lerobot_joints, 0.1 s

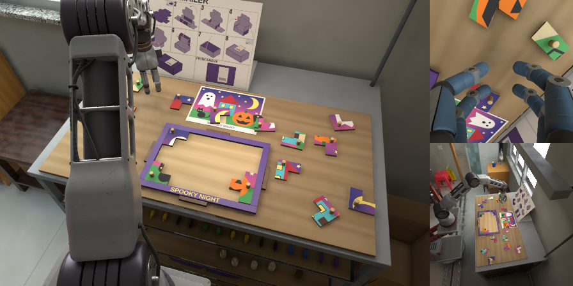R joints -20 52 71 0 57 -13, 900 235 962, 0 -1 -100, 84 54 -1, 32, tips 19 -24 147, 18 24 147, -18 24 147, -18 -24 147. Torso joints 480. Base. Camera 156 -192 1677, 60 17 -78, 26 -97 -1
{"j1.pos": -19.9, "j2.pos": 52.5, "j3.pos": 70.9, "j4.pos": -0.5, "j5.pos": 56.9, "j6.pos": -12.6, "grip.pos": 25, "thumb_x.pos": 18.7, "thumb_y.pos": -23.9, "thumb_z.pos": 146.6, "index_x.pos": 18.4, "index_y.pos": 23.8, "index_z.pos": 146.5, "middle_x.pos": -18.4, "middle_y.pos": 23.7, "middle_z.pos": 146.5, "ring_x.pos": -18.4, "ring_y.pos": -23.9, "ring_z.pos": 146.6, "t1.pos": 480.3, "forward.pos": 0.0, "left.pos": 0.0, "turn_left.pos": 0.0}

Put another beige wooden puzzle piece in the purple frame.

{"j1.pos": -21.9, "j2.pos": 61.7, "j3.pos": 52.7, "j4.pos": 0.0, "j5.pos": 65.4, "j6.pos": -10.1, "grip.pos": 25, "thumb_x.pos": 18.7, "thumb_y.pos": -24.7, "thumb_z.pos": 146.3, "index_x.pos": 18.4, "index_y.pos": 23.8, "index_z.pos": 147.0, "middle_x.pos": -18.4, "middle_y.pos": 23.0, "middle_z.pos": 146.1, "ring_x.pos": -18.4, "ring_y.pos": -23.1, "ring_z.pos": 146.1, "t1.pos": 480.3, "forward.pos": 0.0, "left.pos": 0.0, "turn_left.pos": 0.0}
